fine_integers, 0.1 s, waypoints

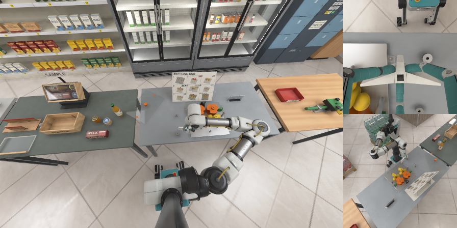R 400 -193 124, 0 1 -100, 53 85 1, 23, tips 0 -16 198, 15 8 198, -17 10 199. Base. Camera 67 -16 1014, 48 -6 -87, -12 -99 0
40011,-19282,12396,8635,30186,149,2268,0,-1636,19804,1513,796,19830,-1706,998,19886,0,0,0

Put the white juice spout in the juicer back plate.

38514,-38481,14544,8569,30193,-72,785,0,-366,19404,-387,195,19130,431,-292,19072,-4,35,-2
